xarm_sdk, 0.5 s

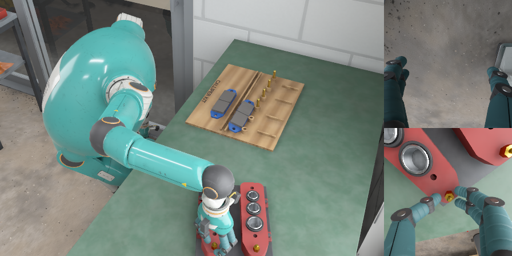R 294 -714 920, 0 0 -100, 69 -72 0, 21, tips 0 -20 146, 12 18 146, -12 18 147. L 85 354 217, 0 0 -100, 0 -100 0, 126, tips 0 75 145, 12 -74 147, -12 -74 147. Base. Camera 191 -1252 1812, 7 73 -68, 100 -10 0
right.set_servo_cartesian([294.2, -714.0, 920.2, 179.8, -0.1, 43.6])
right.set_gripper_position(143)
right.move_thumb(0.0, -19.8, 145.6)
right.move_index(11.5, 18.4, 146.4)
right.move_middle(-11.5, 18.5, 147.0)
left.set_servo_cartesian([85.1, 353.6, 217.2, -179.7, 0.1, 0.0])
left.set_gripper_position(850)
left.move_thumb(0.0, 75.1, 145.4)
left.move_index(11.5, -74.1, 146.5)
left.move_middle(-11.5, -74.1, 146.5)
base.move(0.0, 0.0, 0.0)

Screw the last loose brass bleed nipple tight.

right.set_servo_cartesian([294.5, -716.3, 919.9, 180.2, 0.0, 110.8])
right.set_gripper_position(142)
right.move_thumb(0.0, -19.5, 144.9)
right.move_index(11.5, 18.3, 146.4)
right.move_middle(-11.5, 18.3, 147.0)
left.set_servo_cartesian([85.1, 353.5, 217.1, -179.7, 0.1, 0.0])
